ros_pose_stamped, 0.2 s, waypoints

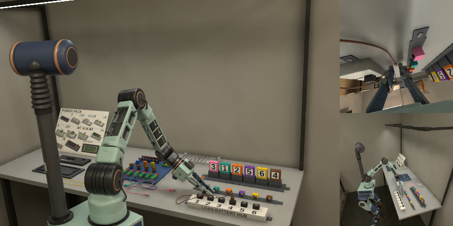R 545 -87 879, 21 -75 -62, 96 26 0, 18. Base. Camera -633 -887 1644, 73 63 -26, 64 -77 -6
pose: {position: {x: 0.5449, y: -0.0874, z: 0.8788}, orientation: {x: 0.547, y: 0.716, z: -0.262, w: 0.345}}
gripper: {position: 0.0182}
base: {forward: 0.0000, left: 0.0000, turn_left: 0.000}

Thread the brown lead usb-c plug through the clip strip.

pose: {position: {x: 0.5448, y: -0.0878, z: 0.8726}, orientation: {x: 0.547, y: 0.717, z: -0.262, w: 0.344}}
base: {forward: -0.0002, left: 0.0000, turn_left: 0.000}
